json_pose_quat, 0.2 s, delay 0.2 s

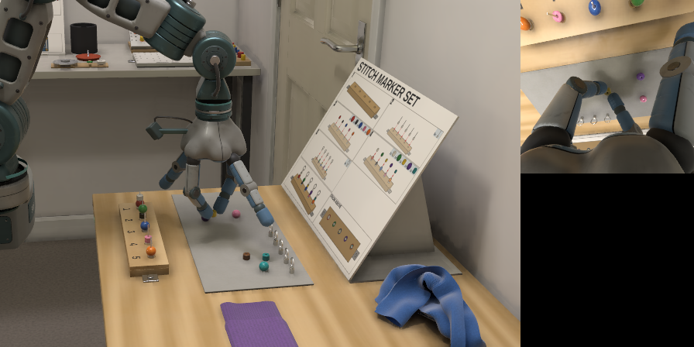R 473 -213 58, 1 -1 -100, 84 55 1, 9, tips 0 -13 157, 120 0 142, 0 14 157, -121 0 141. Base. Camera 204 -1452 580, 26 90 -34, 97 -26 4
{"arm": {"position": [0.473, -0.213, 0.058], "rotation": [0.007, 0.474, 0.880, 0.000], "gripper": 0.009, "thumb": [0.000, -0.013, 0.157], "index": [0.120, 0.000, 0.142], "middle": [0.000, 0.014, 0.157], "ring": [-0.121, 0.000, 0.141]}, "base": [0.000, 0.000, 0.000]}

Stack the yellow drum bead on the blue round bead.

{"arm": {"position": [0.381, -0.206, 0.077], "rotation": [0.003, 0.474, 0.881, 0.000], "gripper": 0.005, "thumb": [0.000, -0.012, 0.157], "index": [0.121, 0.000, 0.142], "middle": [0.000, 0.012, 0.157]}}
